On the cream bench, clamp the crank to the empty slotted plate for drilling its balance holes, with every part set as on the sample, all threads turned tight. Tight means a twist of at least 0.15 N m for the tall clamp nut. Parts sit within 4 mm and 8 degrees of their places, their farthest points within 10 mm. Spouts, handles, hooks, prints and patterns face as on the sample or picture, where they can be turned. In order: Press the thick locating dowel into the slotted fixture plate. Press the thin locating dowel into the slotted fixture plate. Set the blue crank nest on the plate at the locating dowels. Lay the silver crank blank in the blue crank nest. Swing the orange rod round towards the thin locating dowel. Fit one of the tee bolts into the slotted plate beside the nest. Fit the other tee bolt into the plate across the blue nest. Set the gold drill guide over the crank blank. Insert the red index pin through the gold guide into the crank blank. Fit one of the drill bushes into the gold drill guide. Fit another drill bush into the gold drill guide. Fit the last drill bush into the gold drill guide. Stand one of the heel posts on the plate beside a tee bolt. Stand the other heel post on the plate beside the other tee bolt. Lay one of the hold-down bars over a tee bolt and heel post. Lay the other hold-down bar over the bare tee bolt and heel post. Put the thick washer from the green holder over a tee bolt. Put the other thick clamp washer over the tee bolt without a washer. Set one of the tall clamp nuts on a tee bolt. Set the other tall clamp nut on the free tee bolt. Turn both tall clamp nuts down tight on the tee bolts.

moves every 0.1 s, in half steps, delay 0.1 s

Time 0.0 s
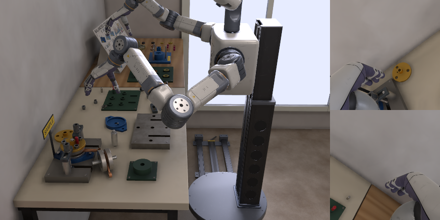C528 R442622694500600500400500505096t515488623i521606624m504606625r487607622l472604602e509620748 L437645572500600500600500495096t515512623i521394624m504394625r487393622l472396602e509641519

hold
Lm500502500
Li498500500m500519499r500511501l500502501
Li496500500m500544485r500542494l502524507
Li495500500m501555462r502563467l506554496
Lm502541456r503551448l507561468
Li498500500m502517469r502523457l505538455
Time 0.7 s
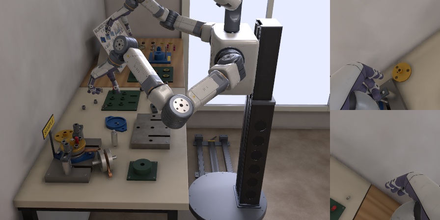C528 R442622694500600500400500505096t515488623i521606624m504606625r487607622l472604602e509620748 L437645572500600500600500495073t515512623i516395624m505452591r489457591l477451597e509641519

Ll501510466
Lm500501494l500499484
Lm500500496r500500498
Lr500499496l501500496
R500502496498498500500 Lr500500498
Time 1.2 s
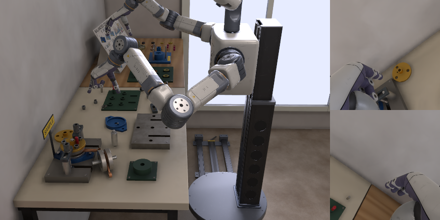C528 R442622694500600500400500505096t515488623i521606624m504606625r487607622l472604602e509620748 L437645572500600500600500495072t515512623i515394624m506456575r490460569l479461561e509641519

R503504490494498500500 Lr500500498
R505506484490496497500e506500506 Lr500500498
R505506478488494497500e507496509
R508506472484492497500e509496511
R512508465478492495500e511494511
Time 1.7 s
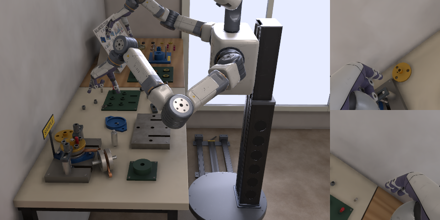C528 R444623689502600491400502501096t515488623i521606624m504606625r487607622l472604602e510619749 L437645572500600500600500495072t515512623i515394624m506456575r490460566l479461559e509641519

R517510459474492492500e513494513
R519508455468492492500e515498515
R523506449465490490500e517496517
R530504448459492485500e517500517
R534498444455494481500e521496519
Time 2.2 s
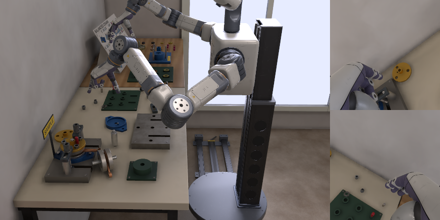C528 R450625675512593464401509492096t515488623i521606624m504606625r487607622l472604602e514618753 L437645572500600500600500495072t515512623i515394624m506456575r490460566l479461559e509641519

R538494444451496479500e521498519
R540484445446500474500e525496522
R542474447440502468500e528494524
R537466454436506464500e528500524
R531454462434510462500e530498524
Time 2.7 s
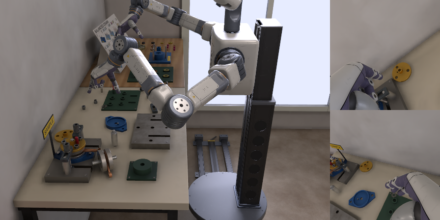C528 R460619660531559425405527483096t515488623i521606624m504606625r487607622l472604602e520617758 L437645572500600500600500495072t515512623i515394624m506456575r490460566l479461559e509641519

R524444470431516455500e532498524
R513434483427520449500e534498524
R500426498425524445500e533500522
R485422515424528439500e535498522
R474420532422532435500e539494523
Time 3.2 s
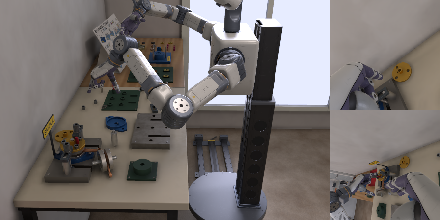C528 R461596657520479404423557471096t515488623i521606624m504606625r487607622l472604602e528617764 L437645572500600500600500495072t515512623i515394624m506456575r490460566l479461559e509641519

R463420548420532431500e537494520
R458422563419532424500e535498518
R453428577415532420500e537496518
R454442587413528420500e537492516
R458456593411526418500e537494516
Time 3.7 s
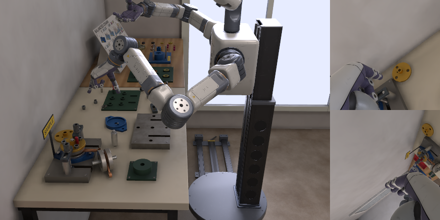C528 R449577674468427440452567444096t515488623i521606624m504606625r487607622l472604602e538615769 L437645572500600500600500495072t515512623i515394624m506456575r490460566l479461559e509641519

R464474596409522416500e535498514
R476490591409520418500e537496515
R484510585409518418500e535496512
R495526576411516420500e537494513
R506542565413516422500e535494510
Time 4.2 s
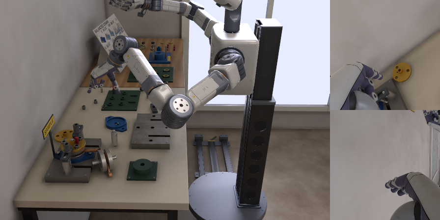C528 R441577700412452506478529407096t515488623i521606624m504606625r487607622l472604602e547614772 L437645572500600500600500495072t515512623i515394624m506456575r490460566l479461559e509641519

R516556553415516424500e533500510
R527566540419516426500e530502508
R536572528425516429500e532500508
R547572517429516429500
R556572508434518431500
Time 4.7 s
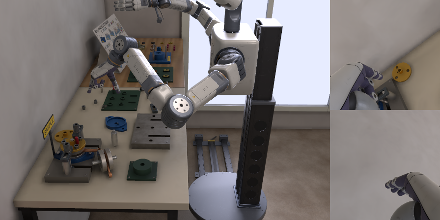C528 R449597711408528527466478409096t515488623i521606624m504606625r487607622l472604602e556614775 L437645572500600500600500495072t515512623i515394624m506456575r490460566l479461559e509641519

R564570500440518434500
R569564495446516438500
R571556491452516443500
R571550487460514445500
R569546485465514448500e520498503
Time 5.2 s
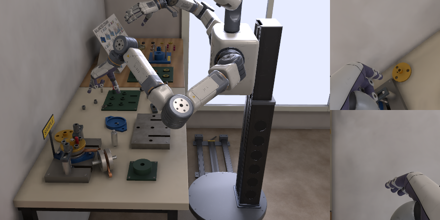C528 R468615708442581512437466430096t515488623i521606624m504606625r487607622l472604602e561616776 L437645572500600500600500495072t515512623i515394624m506456575r490460566l479461559e509641519

R565538486469514454500
R561530486475512458500
R557526488478510462500
R549520489482508469500
R541516491488506473500
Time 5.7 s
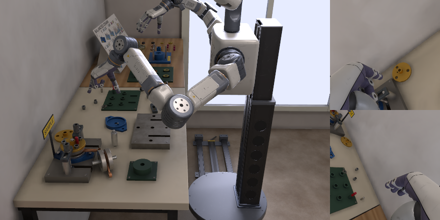C528 R485624704474597496420477444096t515488623i521606624m504606625r487607622l472604602e565617776 L437645572500600500600500495072t515512623i515394624m506456575r490460566l479461559e509641519

R532512494491506477500
R524508496493504484500
R514504497495502492500
R506502498
hold
